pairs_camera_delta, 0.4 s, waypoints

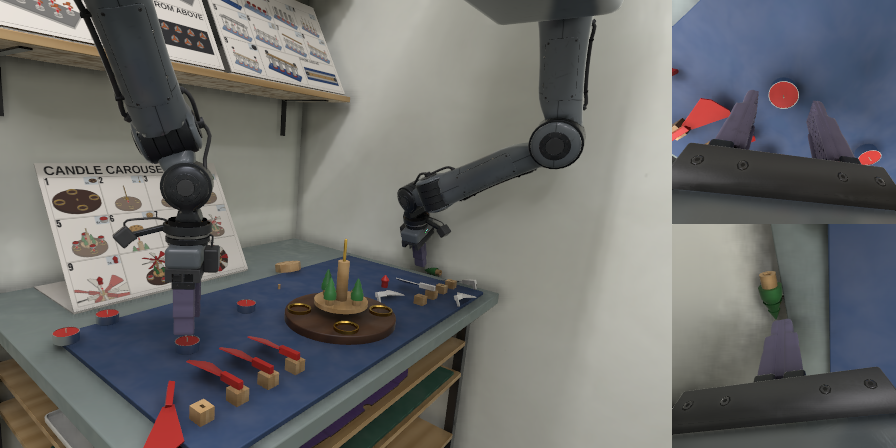R 237 105 1223, 17 85 50, -59 49 -63, 0. L -232 146 681, -7 98 19, -16 -20 97, 55. Base. Camera 1203, 7 -98 -19

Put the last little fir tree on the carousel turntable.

R: position x=+12 y=+10 z=+10 rotation rx=+0.1 ry=+0.0 rz=+0.0 grip=+2 | L: position x=+0 y=+0 z=+0
